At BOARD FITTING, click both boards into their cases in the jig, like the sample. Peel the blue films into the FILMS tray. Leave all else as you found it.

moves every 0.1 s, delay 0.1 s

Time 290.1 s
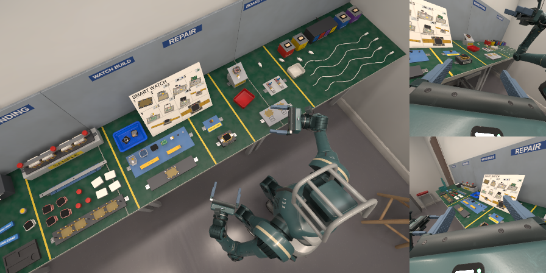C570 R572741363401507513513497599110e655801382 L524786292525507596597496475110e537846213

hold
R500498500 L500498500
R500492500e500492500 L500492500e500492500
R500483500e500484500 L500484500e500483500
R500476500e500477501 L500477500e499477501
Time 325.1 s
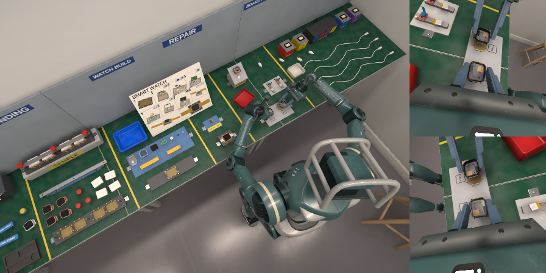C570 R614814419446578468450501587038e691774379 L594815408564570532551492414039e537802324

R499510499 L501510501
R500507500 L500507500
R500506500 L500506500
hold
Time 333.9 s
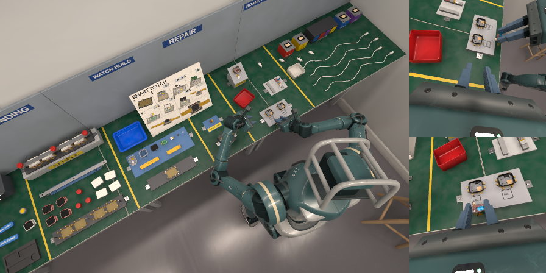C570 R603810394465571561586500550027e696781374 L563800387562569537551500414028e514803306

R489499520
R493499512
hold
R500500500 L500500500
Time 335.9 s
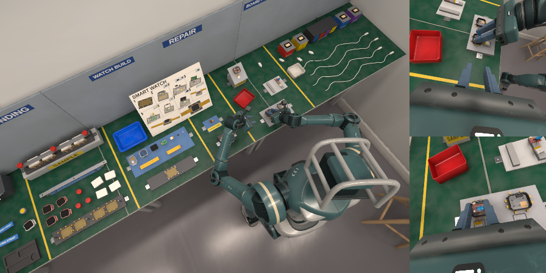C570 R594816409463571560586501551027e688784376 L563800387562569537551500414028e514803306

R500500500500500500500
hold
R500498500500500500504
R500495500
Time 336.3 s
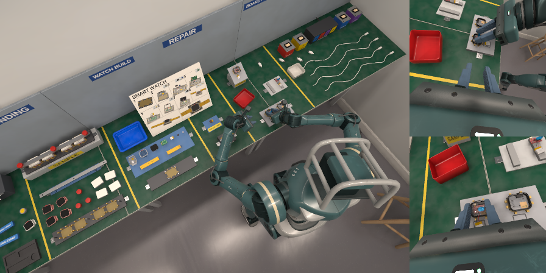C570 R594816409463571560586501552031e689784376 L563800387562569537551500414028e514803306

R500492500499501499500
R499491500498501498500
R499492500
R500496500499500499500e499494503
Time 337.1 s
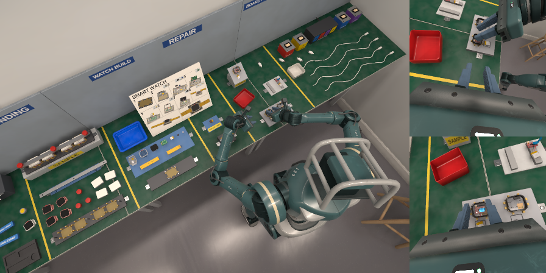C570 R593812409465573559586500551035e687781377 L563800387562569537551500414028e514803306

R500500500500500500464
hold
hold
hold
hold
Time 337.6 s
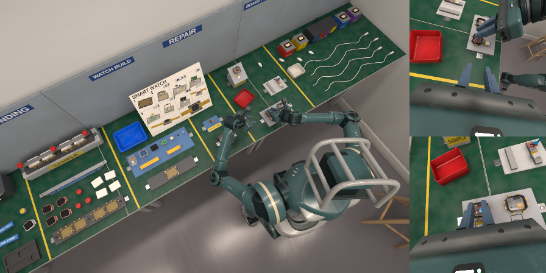C570 R593812409465573559586500551012e687781377 L563800387562569537551500414028e514803306

hold
R500501500
R500507500
R499513499
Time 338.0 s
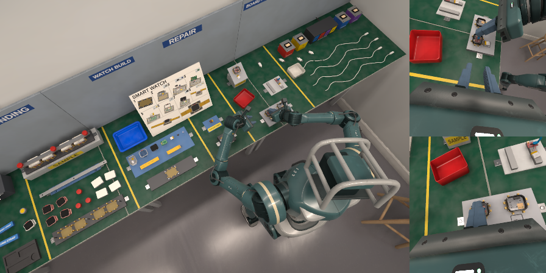C570 R593813409465573559586500551000e687781377 L563800387562569537551500414028e514803306

R499514499
R500511500
R500510500
R501513500499500500500
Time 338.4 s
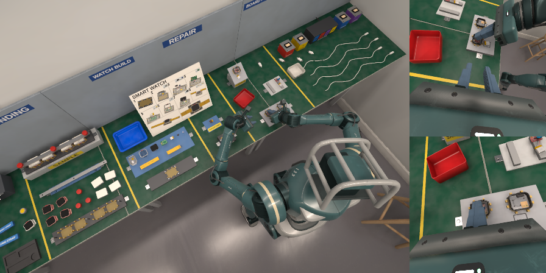C570 R593816409465572560586500551000e687783376 L563800387562569537551500414028e514803306

R501517500
R501520500
R502520499
hold
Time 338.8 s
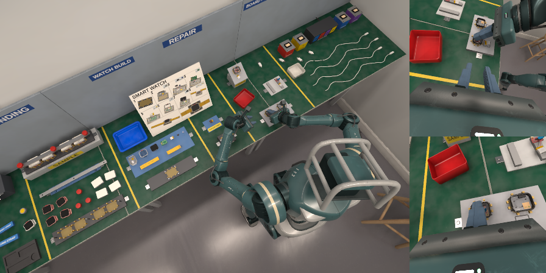C570 R592818410463570561586500551000e688784376 L563800387562569537551500414028e514803306

hold
R503505497
R504492498
R505477503
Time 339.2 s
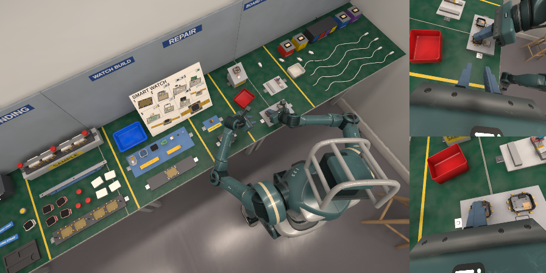C570 R593817410464571560586500551000e688784376 L563801387562569537551500414028e514803306

R507467512
R511473528500501500500
R516485543e511483502
R519494550
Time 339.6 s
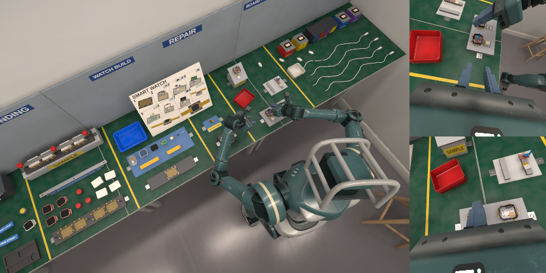C570 R596807417465573559586500550000e689778378 L563800387562569537551500414028e514803306

R520499552501501500540
R519502550501501501540
R519501551501501501540
R520501552501501501532
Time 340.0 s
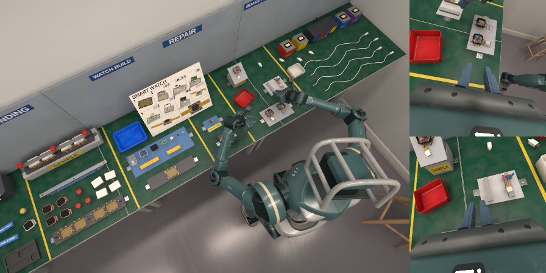C570 R604806439465572560587501550016e692774378 L563800387562569537551500414028e514803306

R519502550501501500500
R518505547501501500500
R515508542
R512512533501501501500
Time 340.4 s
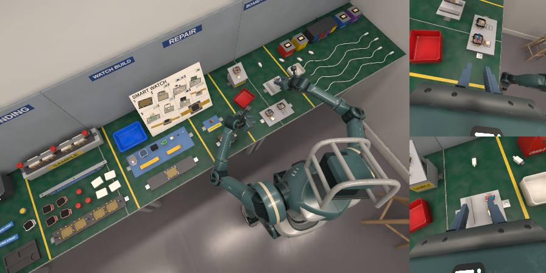C570 R611808460466571561587500549044e689773379 L563800387562569537551500414028e514803306

R508514522
R504511511
hold
hold
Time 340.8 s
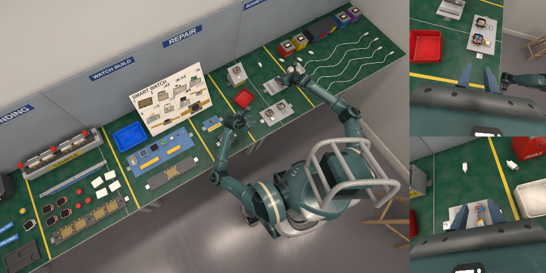C570 R614812468466571562588501548044e685774380 L563800387562569537551500414028e514803306

hold
R500501500
hold
hold
hold
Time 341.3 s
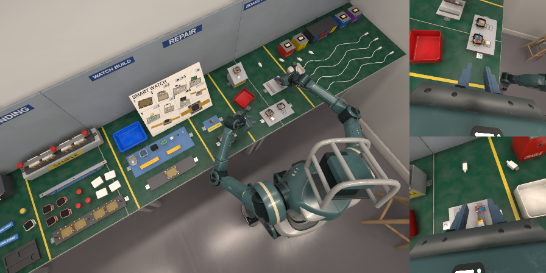C570 R614813468466571562588501548044e685774380 L563800387562569537551500414028e514803306

R499508502501499499497
R499516503501498499500
R499519503500498499497
R500515501
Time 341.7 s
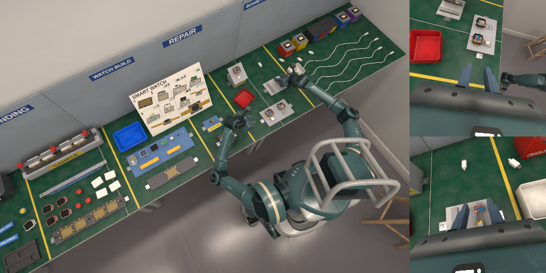C570 R614817469465571562587500549038e684775380 L563800387562569537551500414028e514803306

R500509500500500500497
hold
hold
R500499500500500500497
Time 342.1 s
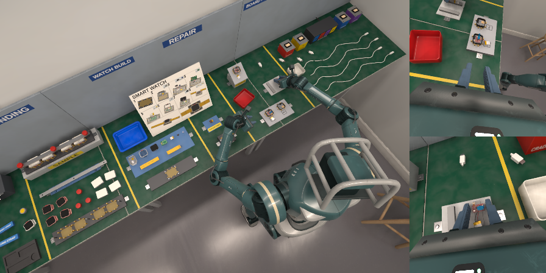C570 R613820469465571561587499550035e683777380 L563800387562569537551500414028e514803306

hold
R500500500500500500497
R500500500
R500500500500500500497
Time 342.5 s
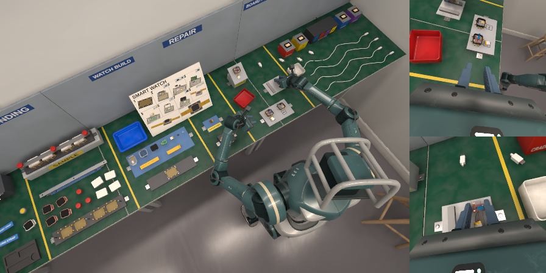C570 R613820469465571561587499550029e683777380 L563800387562569537551500414028e514803306

hold
hold
hold
R501488499
R501474498
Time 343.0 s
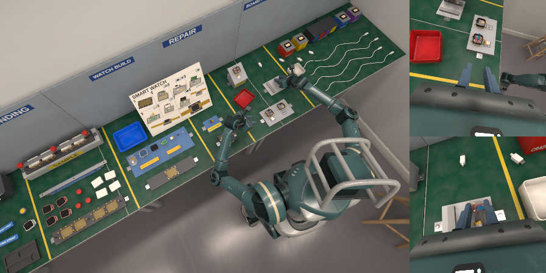C570 R613820469465571561587499550027e683777380 L563800387562569537551500414028e514803306

R501462496
R501462490
R502471476e521487497
R501484461
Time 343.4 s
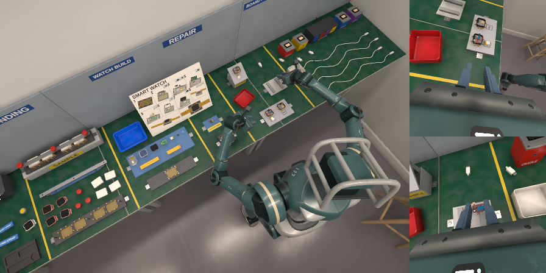C570 R614805466465571562587499550027e686772381 L563800387562569537551500414028e514803306

R501494451
R500499448
R500502447
R500502447
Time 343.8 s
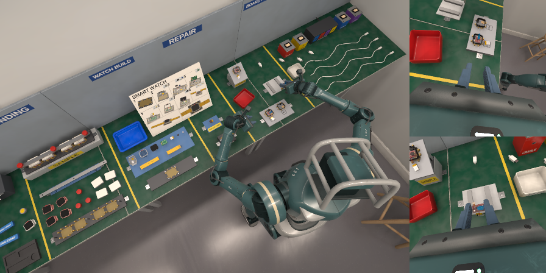C570 R615802446465570562587499550027e698770377 L563800387563569537551500414028e514803306

R500502447
R500502447499499500500
R504504447
R509505448e520498486
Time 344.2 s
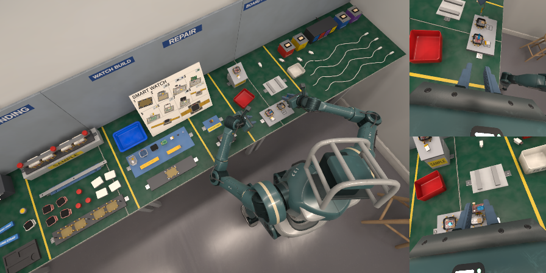C570 R616802424465571561586500550027e706772372 L563800387563569537551500414028e514803306

R516507450e523495483
R519510457
R513517473
R504522491
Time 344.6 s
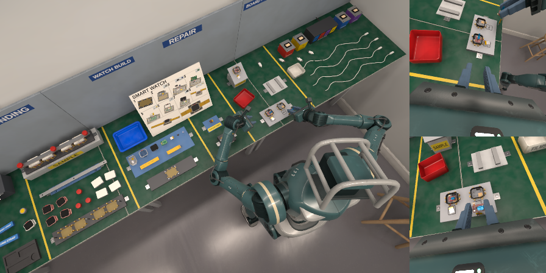C570 R623805405465571561586500550027e716770365 L563800387563569537551500414028e514804306

R495516509
R490506519
R488500521
R489499519
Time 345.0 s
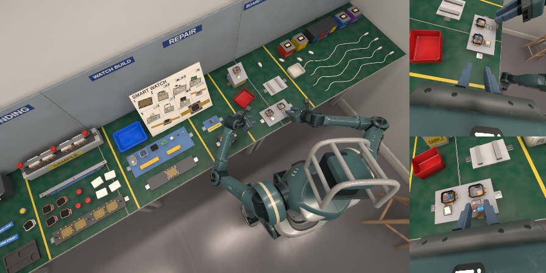C570 R621811409465571561586500550027e715773365 L563800387562569537551500414028e514804306

R494499512
hold
R500500500
hold
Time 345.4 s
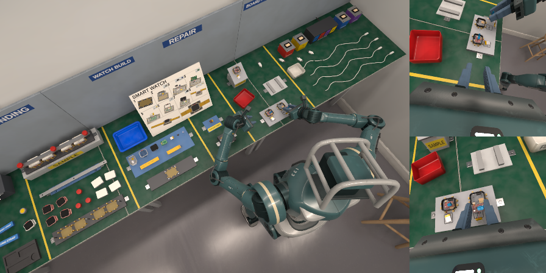C570 R618810413465571561586500550027e712774367 L563800387562569537551500414028e514804306

hold
hold
R499500501
R496502506
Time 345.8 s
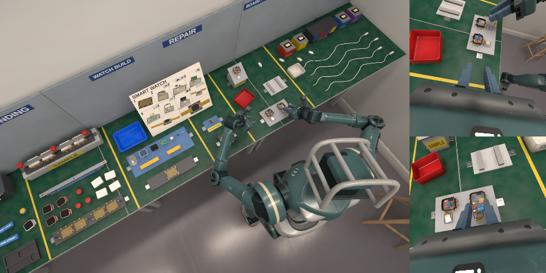C570 R618810413465571561586500550027e712774367 L563800387562569537551500414028e514804306

R492504512
R491506514
R493507513
R495508510
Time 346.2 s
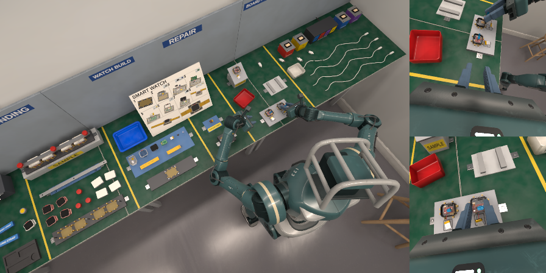C570 R615812417465571561586500550027e708776369 L563800387562569537551500414028e514804306

R496509507e494501503
R497508504
R499506503
hold
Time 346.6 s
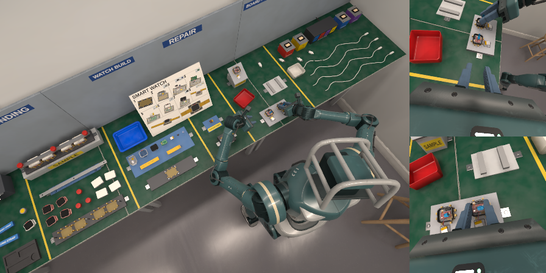C570 R613816420465571561586500550027e706777370 L563800387562569537551500414028e514803306

R500501501
hold
R500500500
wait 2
R500500500499500499504
hold
